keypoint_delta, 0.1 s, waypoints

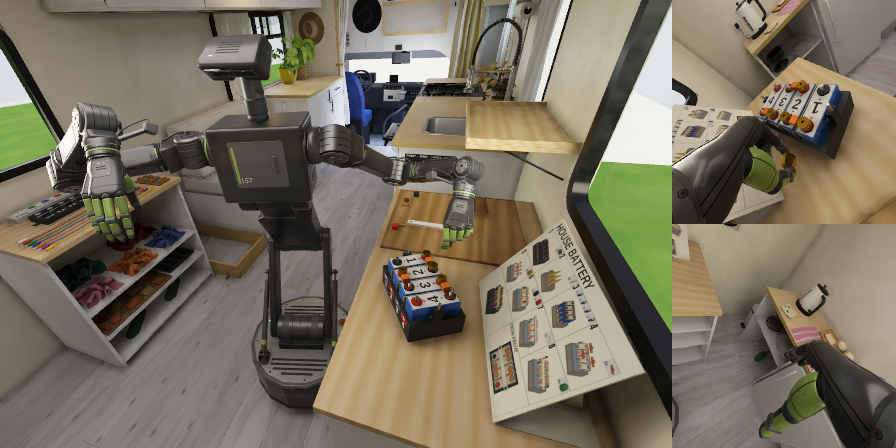R -479 343 569, -1 100 0, 32 0 -95, 96, tips 15 -12 123, 21 106 124, 4 106 125, -13 107 122, -28 104 102. L 301 580 728, 0 100 0, 44 0 90, 9, tips 14 -30 124, 15 -63 125, 6 -45 63, -10 -43 56, -22 -41 51. Base. Camera 726, -4 56 83, 100 7 0

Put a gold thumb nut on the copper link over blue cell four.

R500500500500500500500500500t500500500 L496498484497499492502499509t502487497i502513495m500500500r500501500l501501500 B499500500
